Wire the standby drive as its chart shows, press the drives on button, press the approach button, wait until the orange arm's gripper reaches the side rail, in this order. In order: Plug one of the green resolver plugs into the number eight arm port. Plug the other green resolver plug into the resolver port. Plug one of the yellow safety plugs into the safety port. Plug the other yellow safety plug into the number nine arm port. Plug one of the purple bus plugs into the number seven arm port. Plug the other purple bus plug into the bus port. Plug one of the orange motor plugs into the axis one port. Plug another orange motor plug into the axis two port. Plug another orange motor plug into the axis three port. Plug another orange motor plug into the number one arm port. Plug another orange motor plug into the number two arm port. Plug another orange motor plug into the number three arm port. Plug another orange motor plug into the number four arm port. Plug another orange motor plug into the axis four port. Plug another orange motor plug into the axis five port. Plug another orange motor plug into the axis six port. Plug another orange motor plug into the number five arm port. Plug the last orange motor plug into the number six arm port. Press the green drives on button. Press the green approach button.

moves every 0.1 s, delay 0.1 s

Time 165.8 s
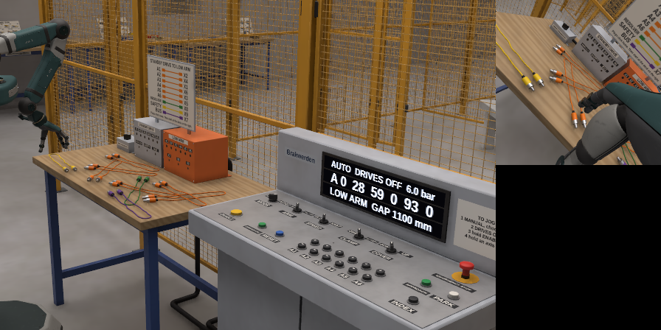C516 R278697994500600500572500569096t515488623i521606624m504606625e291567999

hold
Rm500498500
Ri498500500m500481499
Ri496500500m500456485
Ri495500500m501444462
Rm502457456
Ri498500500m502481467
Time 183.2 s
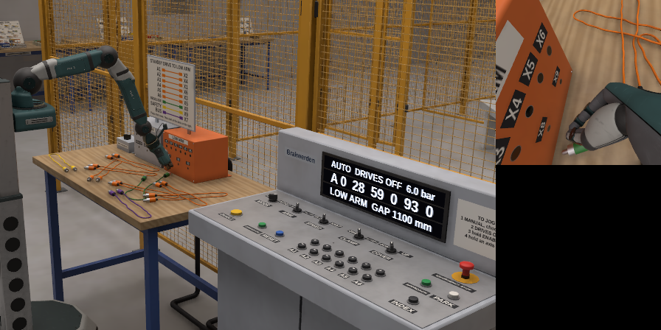C516 R407722999526561575540564434000t515541624i517553625m507543567e345593985

hold
hold
hold
hold
hold
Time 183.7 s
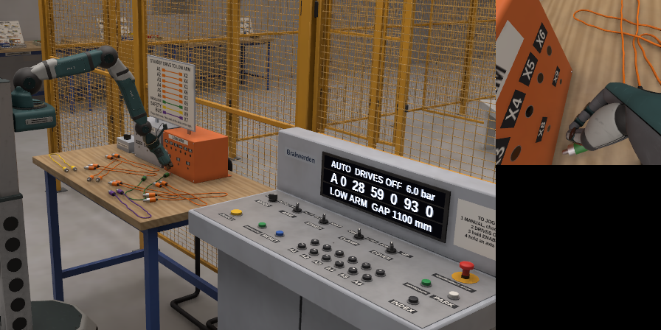C516 R407722999526561575540564434000t515541624i517553625m507543568e345593985

hold
hold
hold
hold
hold
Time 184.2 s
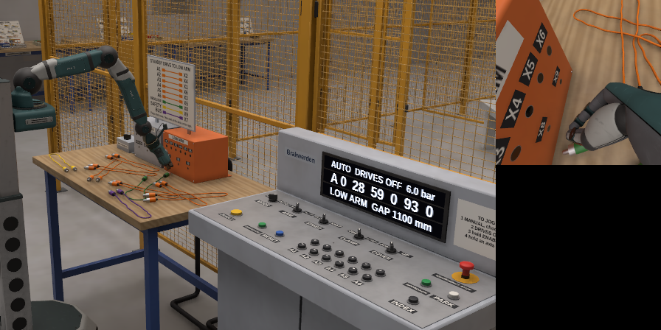C516 R407722999526561575540564434000t515541624i517553625m507543568e345593985

hold
hold
hold
hold
R486501490498495497500t500502499
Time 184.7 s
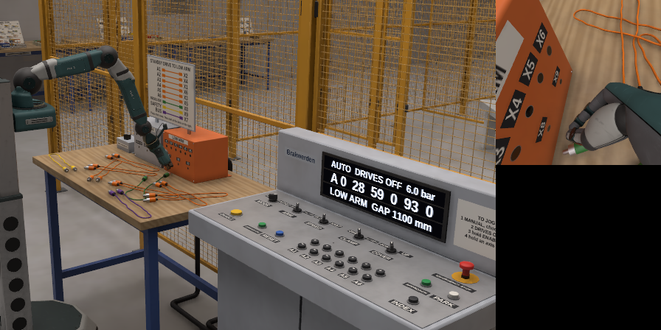C516 R407722999526561575540564434000t515541624i517553625m507543568e345593985

R475502481495490492500t500498499i500501500m500500501
R480502484492481486500t500490500i499510501m500500504
R490504493488474481500t500483501i499517501m500500506
R496505499485471479500t500484500i499516500
R498505501483471478500t500489500i499510500
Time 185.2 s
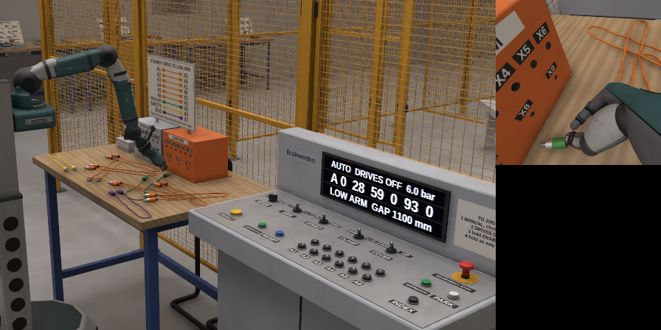C516 R399723999518566573568545442004t515533624i516561626m507543571e346593983

R498504502482473477500t500496500
R498504503482476478500
R498503502489485486500
R499501501496495495500
hold
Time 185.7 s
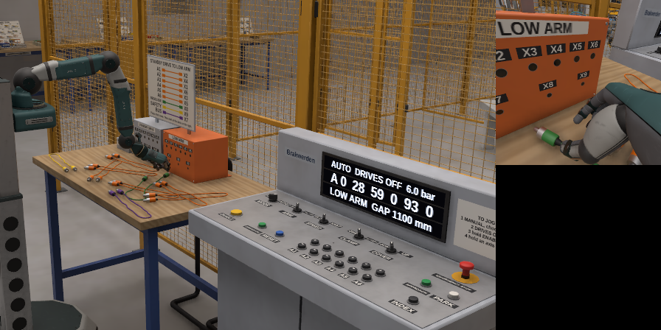C516 R398726999516580557596500473019t515523624i515571626m507543574e347599983

hold
hold
hold
R503507511504502501500
R505513520508504503500
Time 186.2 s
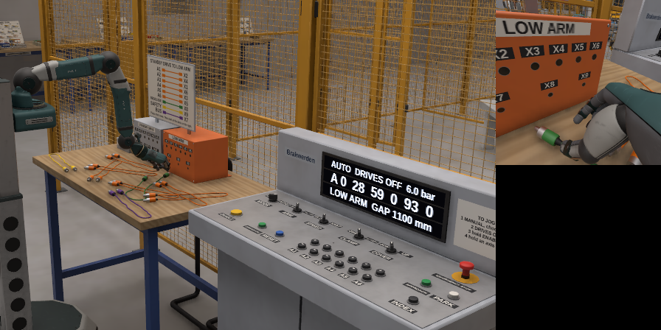C516 R398726999516581557596500474019t515523624i515571626m507543574e347599983

R505517519508504502500
R503518513505502501500
R502516507t500501500
R502513504
hold
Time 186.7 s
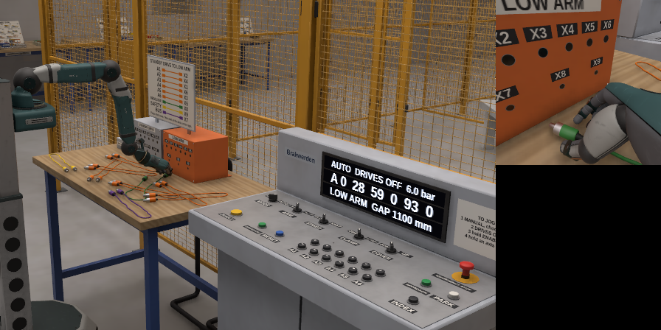C516 R400734999516575564595506470019t515523624i515571626m507543574e347609988

R500502500
hold
hold
R500502500t500505500i499494500
hold
Ri500494500
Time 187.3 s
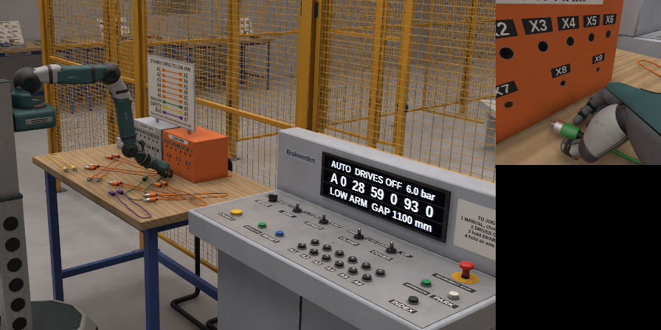C516 R401736999516575565595505470015t515526624i515569626m507543574e347611988

R499503500500500501500t500504500i500492499
Rt500504500i501492499
Ri500493499
Rt500500499i500498500
R498500500t501509497i501489496m500500499
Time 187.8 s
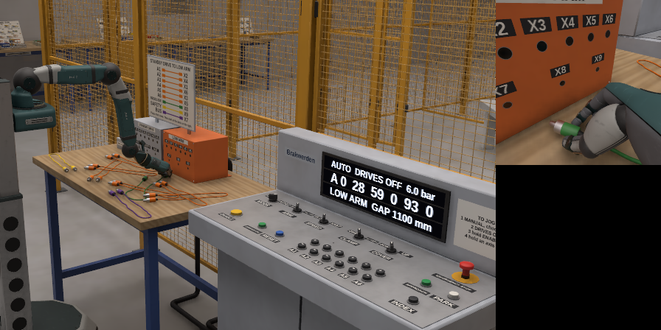C516 R401736999516575565595505470008t515530625i516562626m507543574e347612988

R498492500t502519493i503480492m500500497
R499482500501501502500t503525491i505474489
R499474495506508508500t502518494i503483493m500500497
R498472490511516515500t501510497i502490497m500500497
R497478487515523520500t501512497i502489497m500500497
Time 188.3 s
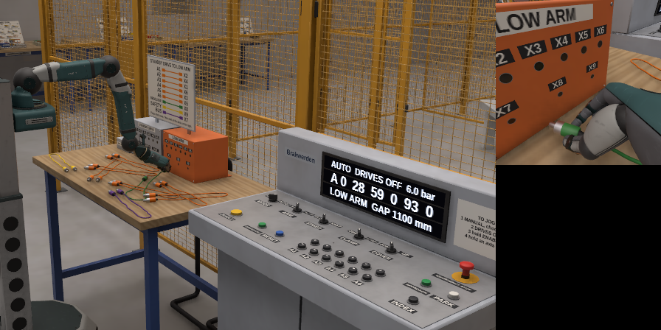C516 R400728999516572568591516462006t515531624i516560625m507544571e346604987

R497486485517528523500t501515496i502486495m500500497
R501492489516529523500t502517495i503483494m500500497
R506496494513526520500t502519493i504480492m500500497
R511502502507516512500t502521492i504478491m500500497
R513506507t502524491i503475489m500500497
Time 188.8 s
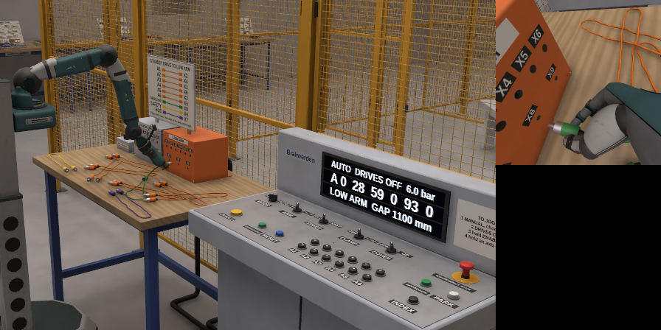C516 R401722999526559576552558437005t515532624i518561626m507544566e345592984

R508505505500500501500t503520493i502478491
R503502501t503512497i500485495m500501498
Rt504509498i498489496
Rt505509498
hold
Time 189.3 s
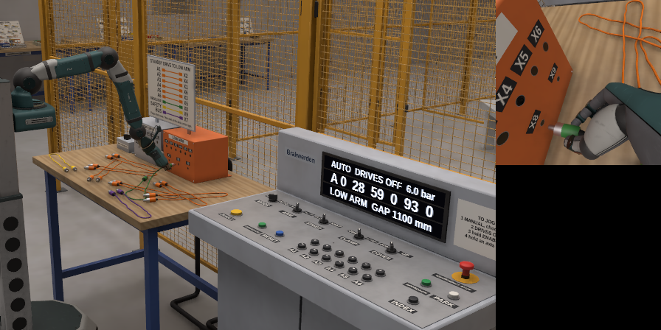C516 R404723999526559576550559437007t514531624i516561626m507545563e345594985

R501500501500503504500
R503499503501508510500
R504499504501511513500t502511497i501490497
R503499503501511513500t502514496i502488496
R502499502500507508500t502512496i502489496
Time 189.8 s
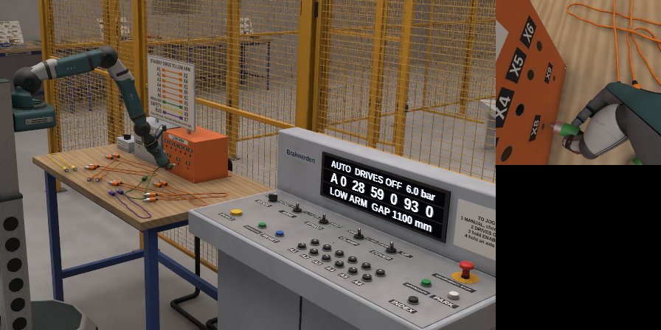C516 R406723999526562574532566433007t516531624i515560625m507545563e345594985

Rt502515495i502486495
Rt502511497i502489497
R500500500500500500500t502510497
Ri502489496
R500500499500497497500
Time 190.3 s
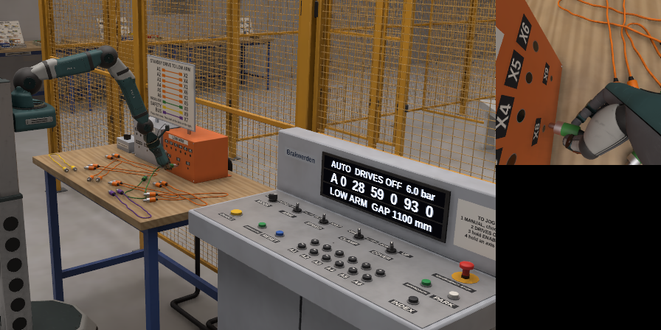C516 R406723999526563573526568432006t516532624i516561626m507545563e344593986

R500500499500492491500
R500500499499489487500
R501500499499489486500
R500501500499492489500
hold
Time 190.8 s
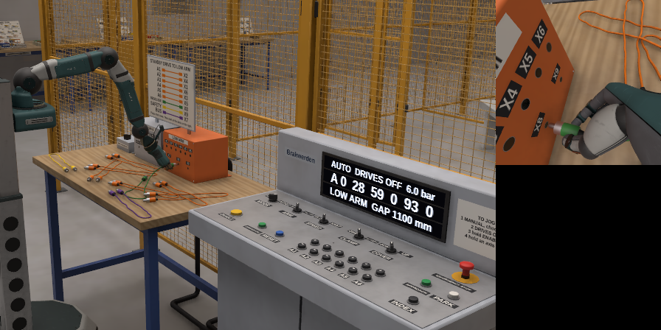C516 R406723999526559576549560436006t517531624i516561625m507545563e345595985

hold
R500499500
R501499500501501500500
R502500501502503501500t499510497
R503501503502503501500
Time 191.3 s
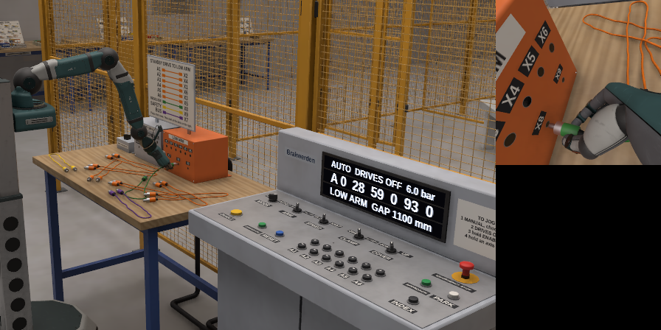C516 R406723999527558577550559437006t517531624i516560625m507545563e345595985

R504500504
R503500502501501500500
R502500501
R501499501500500500500t503513496i502487496
R501499501t504516496i503484495
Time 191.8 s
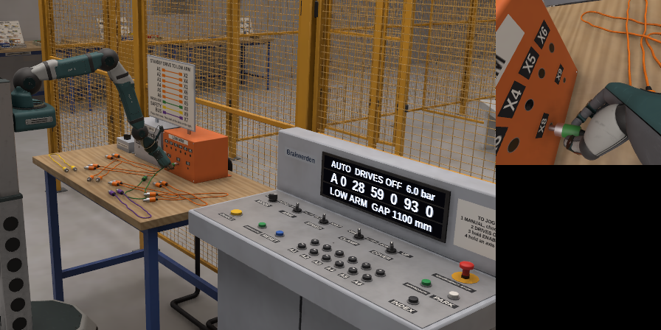C516 R407723999529557577548561437006t514531624i516561625m507545563e345596986

Rt504518494i503482493
R501500500t504521492i504478491
R499500499t504523491i504475489
R497500498
R496500497t504521492i501476490
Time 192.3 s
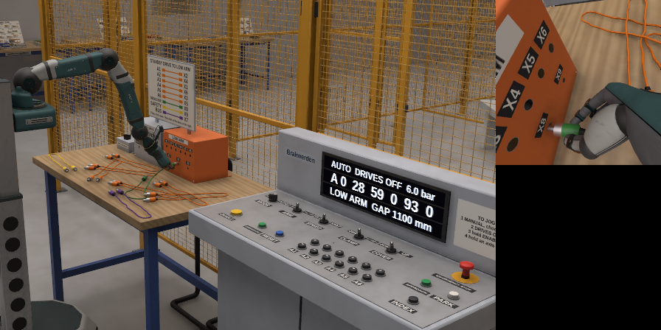C516 R407723999529557577548561437005t515533623i517561625m507545563e345596985

R496500497t503514496i502484495
Rt502509498i500489497
Rt504509498i496489496
R500499500
hold
